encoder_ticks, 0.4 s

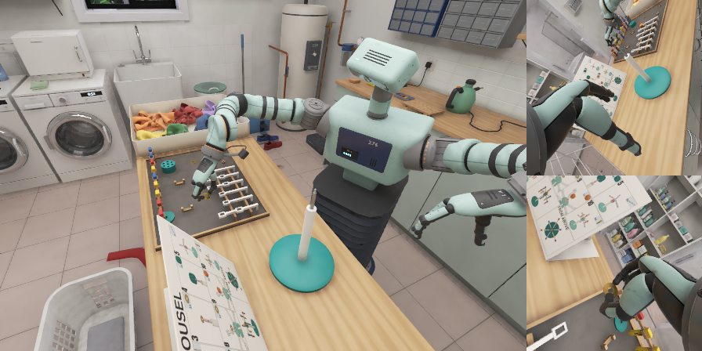R joints 92 69 -64 92 96 -81 66, 629 -239 159, 3 0 -100, 100 9 3, 10, tips 14 23 91, 15 54 92, 5 37 53. L joints -55 134 91 74 164 -97 -9, 503 294 309, 1 1 -100, -47 88 0, 81, tips 13 10 103, 18 -89 104, 3 -90 105. Torso joints 201. Base. Camera 935 231 647, -61 -51 -60, -66 75 2
3091,2831,1315,3096,3138,1131,2795,10,14,23,91,15,54,92,5,37,53,1417,3567,3083,2895,3914,950,1944,81,13,10,103,18,-89,104,3,-90,105,201,0,0,2048

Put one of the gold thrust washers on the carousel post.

3230,2766,1298,3125,3229,982,2955,0,14,29,88,16,46,88,5,37,53,1418,3567,3083,2895,3914,950,1944,81,13,10,103,18,-89,104,3,-90,105,201,0,0,2048
